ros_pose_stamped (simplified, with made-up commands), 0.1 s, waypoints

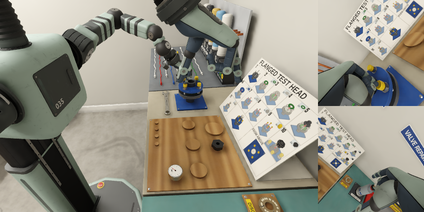R 507 -107 427, -1 0 -100, 100 1 -1, 61, tips 13 -11 103, 13 89 104, 5 37 62, -9 34 56. L 472 401 140, 4 0 -100, -99 -13 -4, 0, tips 17 -37 68, 15 -38 104, 5 -37 63, -8 -34 55. Base. Camera 464 -390 573, -14 79 -59, 99 13 -6
right_pose: {position: {x: 0.5069, y: -0.1071, z: 0.4271}, orientation: {x: -0.705, y: -0.709, z: 0.003, w: 0.002}}
right_gripper: {position: 0.0607}
right_thumb: {thumb_x: 0.0127, thumb_y: -0.0106, thumb_z: 0.1032}
right_index: {index_x: 0.0127, index_y: 0.0889, index_z: 0.1037}
right_middle: {middle_x: 0.0051, middle_y: 0.0366, middle_z: 0.0623}
right_ring: {ring_x: -0.0086, ring_y: 0.0339, ring_z: 0.0556}
left_pose: {position: {x: 0.4717, y: 0.4008, z: 0.1404}, orientation: {x: -0.753, y: 0.658, z: -0.016, w: 0.013}}
left_gripper: {position: 0.0000}
left_thumb: {thumb_x: 0.0173, thumb_y: -0.0371, thumb_z: 0.0676}
left_index: {index_x: 0.0148, index_y: -0.0382, index_z: 0.1038}
left_middle: {middle_x: 0.0051, middle_y: -0.0368, middle_z: 0.0625}
left_ring: {ring_x: -0.0084, ring_y: -0.0336, ring_z: 0.0554}
base: {forward: 0.0000, left: 0.0000, turn_left: 0.000}

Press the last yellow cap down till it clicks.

right_pose: {position: {x: 0.5084, y: -0.1048, z: 0.4269}, orientation: {x: -0.705, y: -0.709, z: 0.004, w: 0.001}}
right_gripper: {position: 0.0600}
right_thumb: {thumb_x: 0.0127, thumb_y: -0.0106, thumb_z: 0.1033}
right_index: {index_x: 0.0128, index_y: 0.0880, index_z: 0.1042}
right_middle: {middle_x: 0.0050, middle_y: 0.0363, middle_z: 0.0632}
right_ring: {ring_x: -0.0083, ring_y: 0.0336, ring_z: 0.0559}
left_pose: {position: {x: 0.4675, y: 0.4017, z: 0.1316}, orientation: {x: -0.755, y: 0.656, z: -0.003, w: 0.000}}
left_thumb: {thumb_x: 0.0180, thumb_y: -0.0372, thumb_z: 0.0679}
left_index: {index_x: 0.0138, index_y: -0.0441, index_z: 0.1058}
left_middle: {middle_x: 0.0051, middle_y: -0.0368, middle_z: 0.0622}
left_ring: {ring_x: -0.0085, ring_y: -0.0335, ring_z: 0.0557}
base: {forward: 0.0002, left: -0.0003, turn_left: -0.001}
